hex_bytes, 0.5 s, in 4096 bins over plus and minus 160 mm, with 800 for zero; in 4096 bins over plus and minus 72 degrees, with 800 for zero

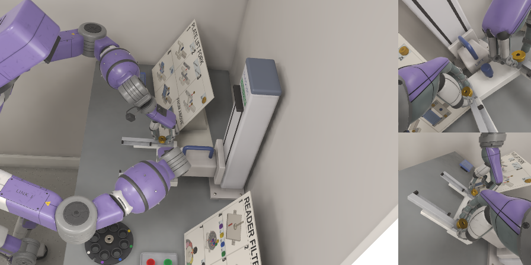R 39 1121 779, -1 100 -1, -8 1 100, 23, tips 15 28 124, 24 66 125, 6 65 125, -10 40 66. L 31 1120 919, 0 100 0, -100 0 2, 23, tips 14 -27 125, 24 -65 125, 6 -65 125, -10 -40 66. Base. Camera 2026, 10 76 65, 99 -14 0

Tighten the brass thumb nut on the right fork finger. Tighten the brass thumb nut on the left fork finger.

7FC8038047FA7F5732FD782295F7737E07577C58007577B28008077E48008027FC7FF7FC732FD98416237237E08E47B27F48D07A58007F97C9800800800
